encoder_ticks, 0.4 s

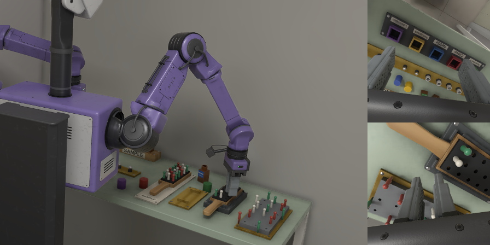R joints 152 10 -41 120 31 -39 10, 340 -488 88, 0 0 -100, 86 52 0, 19. L joints 144 44 61 130 99 92 -127, 338 121 232, 0 0 -100, -13 99 0, 94. Torso joints 768. Base. Camera -1308 -760 847, 92 26 -31, 30 -95 10
3775,2167,1579,3418,2399,1609,2161,19,3682,2548,2744,3531,3170,3097,599,94,768,0,0,2048

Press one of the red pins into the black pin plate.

3796,2261,1469,3413,2365,1643,2037,19,3682,2549,2743,3531,3169,3097,598,94,768,0,0,2048
